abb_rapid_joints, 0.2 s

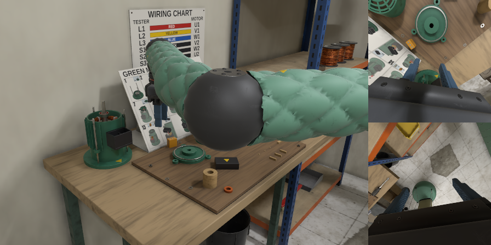R joints 87 53 -61 112 -82 115 -120, 686 -277 1133, 0 0 -100, 0 -100 0, 110. L joints 69 95 -68 101 91 -90 -114, 568 772 942, 0 1 -100, -87 50 0, 50. Torso joints 585. Base. Camera -301 958 1296, 89 -27 -38, -29 -96 0
T_ROB_R: MoveAbsJ [86.5,52.8,-61.2,112.1,-82.0,114.6,-119.6], vmax, fine, tool0;
T_ROB_R: g_MoveTo 110.0;
T_ROB_L: MoveAbsJ [68.9,95.3,-68.5,101.0,91.4,-89.8,-113.6], vmax, fine, tool0;
T_ROB_L: g_MoveTo 49.9;
Set_torso [585.4];
Set_base [0.0,0.0,0.0];

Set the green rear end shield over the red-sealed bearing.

T_ROB_R: MoveAbsJ [86.7,52.8,-61.2,112.0,-81.9,114.7,-119.5], vmax, fine, tool0;
T_ROB_L: MoveAbsJ [68.4,96.6,-71.8,107.0,91.3,-86.0,-109.4], vmax, fine, tool0;
T_ROB_L: g_MoveTo 59.9;
Set_torso [583.6];
Set_base [-0.1,0.0,0.0];
